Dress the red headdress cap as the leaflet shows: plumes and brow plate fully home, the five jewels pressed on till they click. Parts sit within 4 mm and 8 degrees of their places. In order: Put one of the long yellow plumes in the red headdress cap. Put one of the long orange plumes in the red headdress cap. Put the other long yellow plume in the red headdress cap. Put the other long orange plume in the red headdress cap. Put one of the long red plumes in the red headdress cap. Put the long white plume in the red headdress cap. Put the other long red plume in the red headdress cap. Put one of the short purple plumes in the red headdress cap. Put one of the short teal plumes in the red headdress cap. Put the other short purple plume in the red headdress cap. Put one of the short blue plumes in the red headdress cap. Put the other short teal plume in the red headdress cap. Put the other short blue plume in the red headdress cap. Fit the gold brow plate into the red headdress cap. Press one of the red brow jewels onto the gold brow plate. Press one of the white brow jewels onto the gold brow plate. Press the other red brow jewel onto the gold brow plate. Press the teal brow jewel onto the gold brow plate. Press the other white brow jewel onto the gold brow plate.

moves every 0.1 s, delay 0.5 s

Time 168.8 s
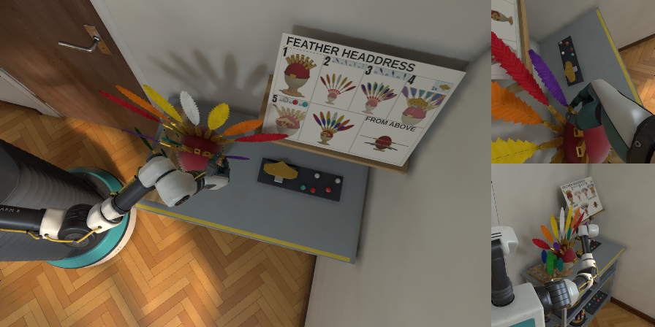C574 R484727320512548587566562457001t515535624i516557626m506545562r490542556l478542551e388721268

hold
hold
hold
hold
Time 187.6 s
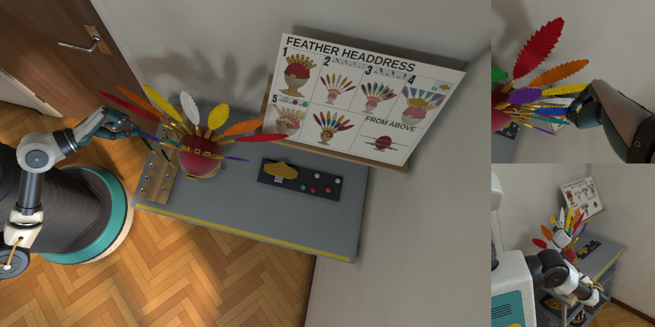C574 R431687327587548496522468592000t516538624i517551626m507545562r489543556l478542551e348711251

R500501501
R500502501
R501503501500499500500
R501504501
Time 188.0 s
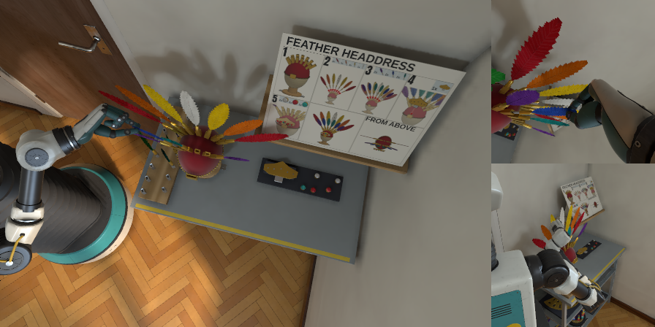C574 R432687328587549495522468592000t516538624i517551626m507545562r489543556l478542551e348712253

R501504500500499499500
R501504501
R501504501
R501504501500499500500
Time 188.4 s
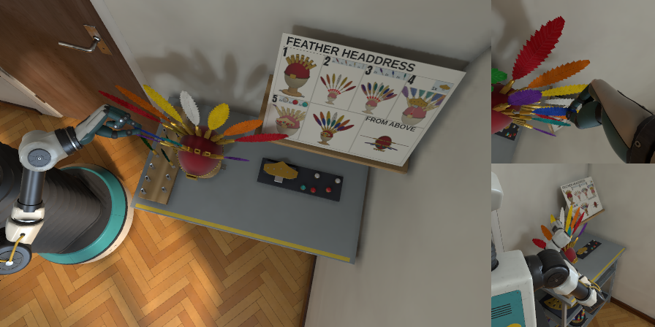C574 R432688328587549496522468592000t516538624i517551626m507545562r489543556l478542551e348712252

R500504501
R501504501500499500500
R501504501
R501503501500499499500
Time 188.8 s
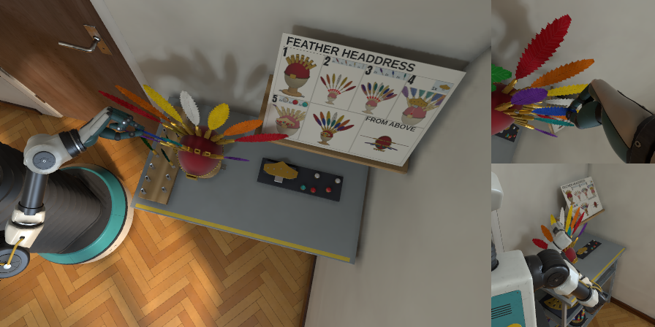C574 R433690328588548497521468592000t516538624i517551626m507545562r489543556l478542551e347712251

R500502501
R500502501
R501502501
R501502501
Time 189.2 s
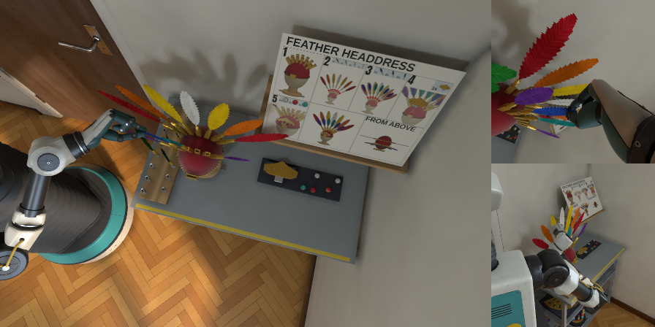C574 R434693328588548498520468593000t516538624i517551626m507545562r489543556l478542551e347712249

R499499501
hold
hold
hold
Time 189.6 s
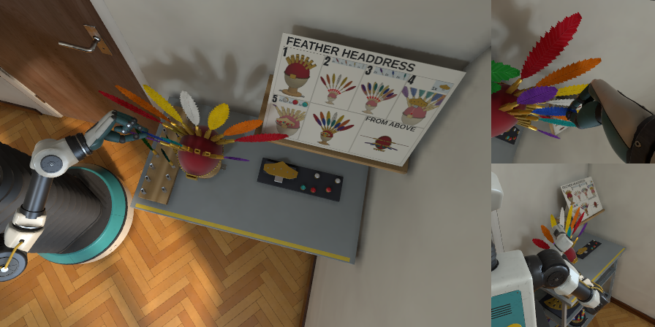C574 R434694328588547499519467593000t515538624i517551626m507545562r489543556l478542551e346712248

hold
hold
Rt502511496i501492497
Rt501505499i501497499
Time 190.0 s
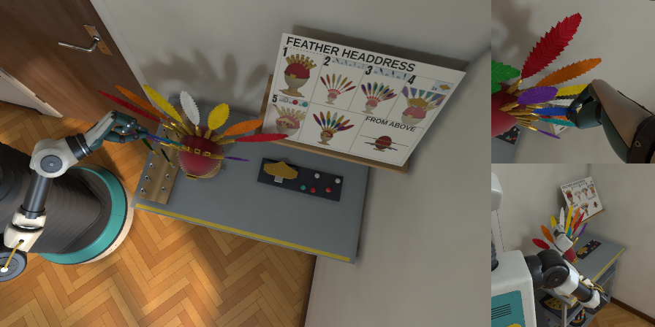C574 R434694328588547499519468593000t515538624i517551626m507545562r489543556l478542551e346712248

Rt500499500i500501500
Rt500497500i500502500
Rt500495500i499504500
Rt500490500i498512499m500499504r500498504l501498502
Rt500493500i499510499r500499504l500499503
Rt500498500i499506500m500499507r500498507l501498505
R498497501t500499500i499503500m500500505l500499503
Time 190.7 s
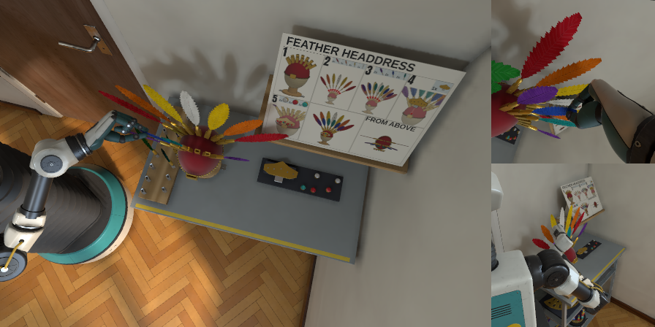C574 R434694328588547499519468593000t515538624i517553626m507545562r489543556l478542551e346712248

R490493501i500501500r500500503
R480489501i500501500m499500502r500500502l500500502
R474490500500501502500m499500502r500500502
R475494498501503504500m500500502
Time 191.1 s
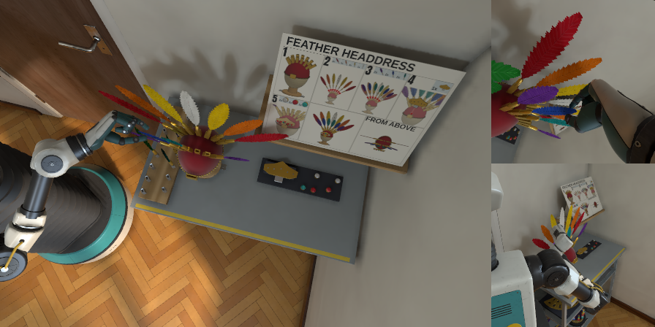C574 R434694328588547499519468593009t515529624i515563625m507544566r490542559l478541554e346712248

R481501495504506506500m500500502r500500502l501500501
R489508494507508508500m500500502l501500501
R496512494510510509500m500500502
R499513494512511509500l500499501
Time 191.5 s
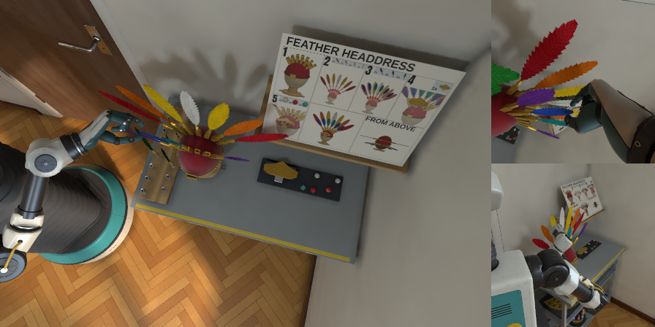C574 R428691328588548498520468593010t515529624i515565625m506543571r490541564l478540558e344712248

R500513495513511508500
R501513495513511508500
R501514495514510508500
R501514496514510507500
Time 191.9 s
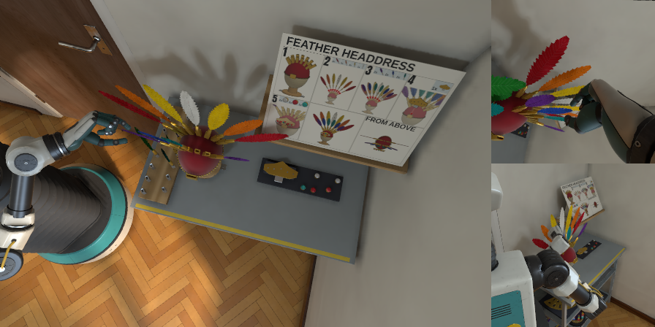C574 R422694325582556495531463588010t515529624i515565625m506543573r490541566l479540559e340715249

R501515497514510507500
R501516497514510507500
R501516498514510507500
R501517498514510507500
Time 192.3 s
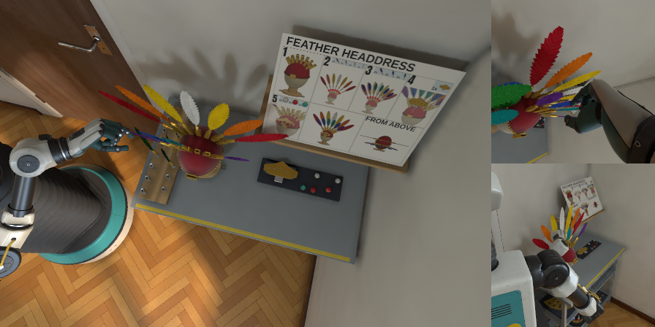C574 R422701322573568494550452572010t515529624i515565625m506543574r490541566l478539560e337717249

R502517498514510506500
R501518499514510506500
R501518499514510506500
R501518499515510506500
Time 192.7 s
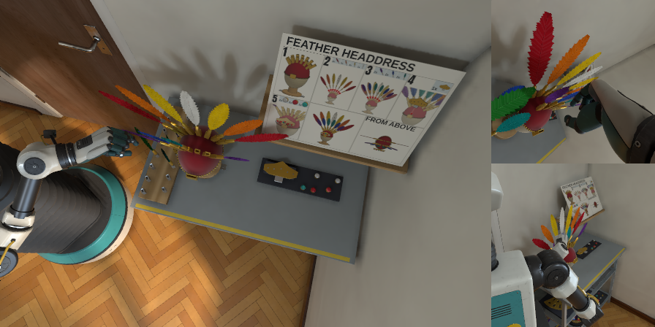C574 R423708320565576500565445552010t515529624i515565625m506543574r490541566l478539560e333719250

R501519500515510506500
R500519500515510506500
R500519500515510506500
R501520500515510506500
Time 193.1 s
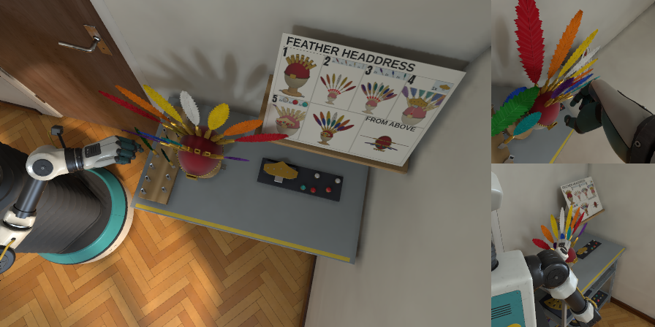C574 R423717319558581508577443530010t515529624i515565625m506543574r490541566l478539560e329721251

R501519500515510505500
R500519501515510505500
R500520501515510505500
R500520501515511505500
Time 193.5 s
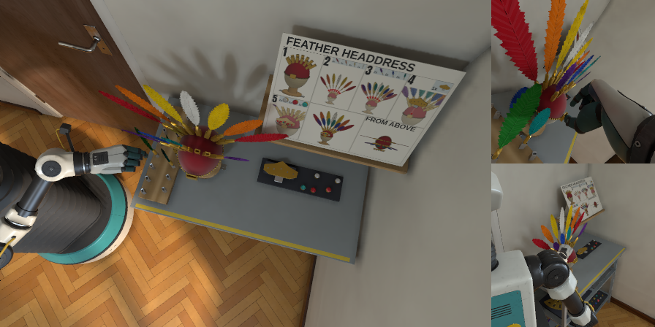C574 R424725319552584518584447504010t515529624i515565625m506543574r490541566l478539560e326723253

R501520501515511505500
R501520502515510504500
R501520502514510504500
R500521503515511505500
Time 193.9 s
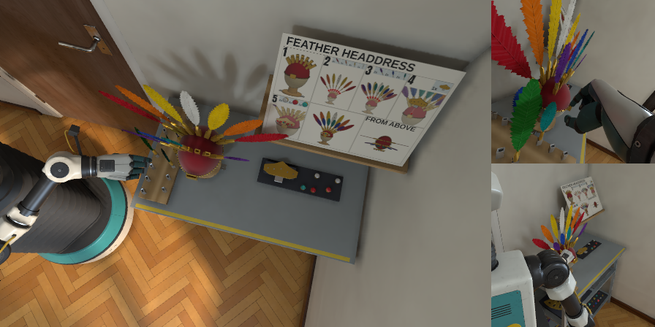C574 R424734320549582530587456480010t515529624i515565625m506543574r490541566l478539560e323724256

R501521504515511504500
R502521504514511504500
R502524504514511504500
R503525504514511503500
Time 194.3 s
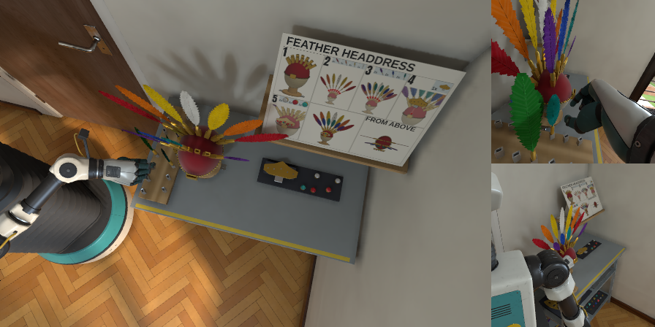C574 R425745320549577541584470455010t515529624i515565625m506543574r490541566l478539560e320726259

R505527506512510503500
R508527508509508503500
R508524508505505502500
R508518508
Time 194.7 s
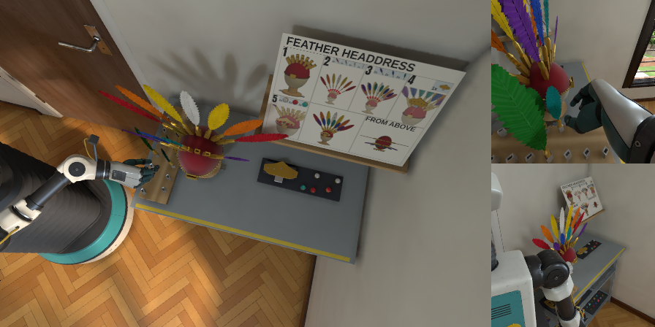C574 R426753322551571549578486439010t515529624i515565625m506543574r490541566l478539560e319727265

R505510505500500501500
R501502502
hold
R499498500
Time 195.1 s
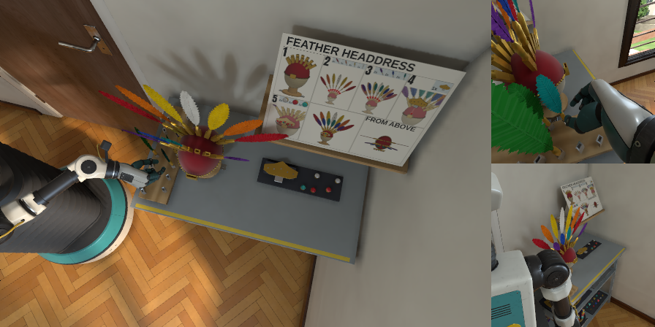C574 R429765325555565552569500428010t515529624i515565625m506543574r490541566l478539560e321728272

hold
hold
hold
R500499500
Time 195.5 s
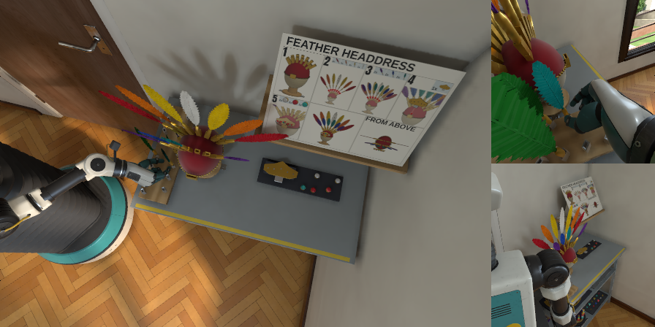C574 R431770326555565552569501427010t515529624i515565625m506543574r490541566l478539560e323727274

hold
R500498500
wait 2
R502502503
R505505505499501500500
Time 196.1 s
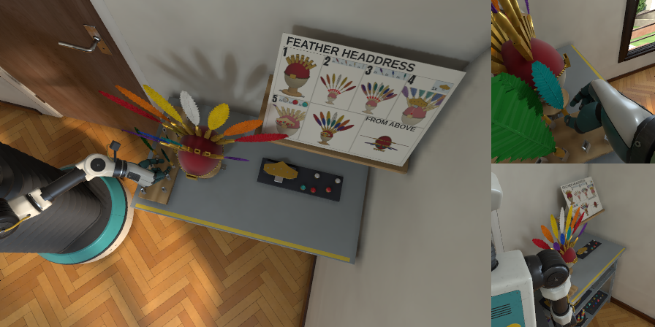C574 R431769326555565552569501427010t515529624i515565625m506543574r490541566l478539560e323727274

R506506506
R506505506
R505505505
R503503504
R501501503
